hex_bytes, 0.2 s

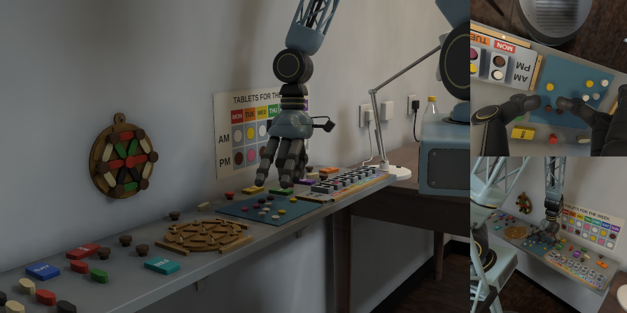R 126 288 1132, -5 99 -12, -45 -13 -89, 24, tips 0 -25 158, 30 124 157, 0 22 160, -30 125 157. Camera 340, -1 19 98, 100 4 0

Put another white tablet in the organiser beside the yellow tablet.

6FB9B88927F47DD933D75800800800800800800800800800800800800
